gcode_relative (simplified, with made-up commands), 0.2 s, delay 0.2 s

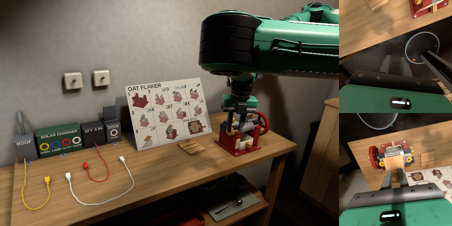R 559 -54 1110, 0 0 -100, 34 94 0, 20. L 478 190 1061, 1 -1 -100, -77 -64 -1, 29. Base. Camera 156 927 1447, 60 -70 -40, -75 -66 3

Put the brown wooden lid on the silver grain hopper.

T1 G91 G1 X-0.2 Y0.3 Z-0.6 A0.0 B0.0 C0.0 S14.2
